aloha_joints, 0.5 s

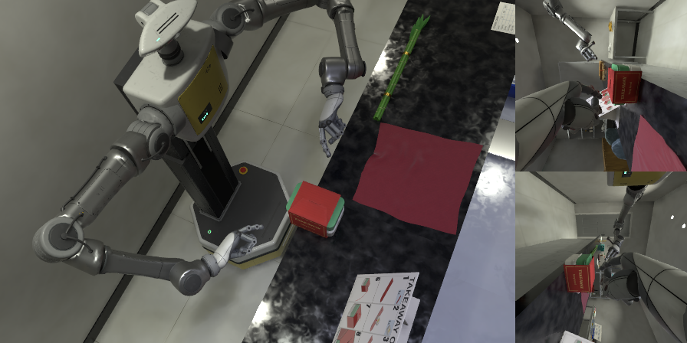R joints 9 110 -51 125 26 39 -19, 477 -363 159, 75 35 -57, -28 94 21, 0, tips 27 85 102, 31 118 131, 5 44 71, -11 41 63. L joints 51 66 -60 116 -90 15 109, 565 66 158, 74 -35 -57, 27 94 -21, 0, tips 27 -85 102, 31 -118 131, 5 -44 70, -11 -40 63. Torso joints 903. Base. Camera 846 -624 1451, -34 33 -88, 88 45 -17
[0.891, 1.144, -1.039, 2.029, -1.579, 0.258, 1.900, 0.00, 0.027, -0.085, 0.102, 0.031, -0.118, 0.131, 0.005, -0.044, 0.070, -0.011, -0.040, 0.063, 0.158, 1.928, -0.894, 2.177, 0.457, 0.677, -0.325, 0.00, 0.027, 0.085, 0.102, 0.031, 0.118, 0.131, 0.005, 0.044, 0.071, -0.011, 0.041, 0.063, 0.903, 0.000, 0.000, 0.000]

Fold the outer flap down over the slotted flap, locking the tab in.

done
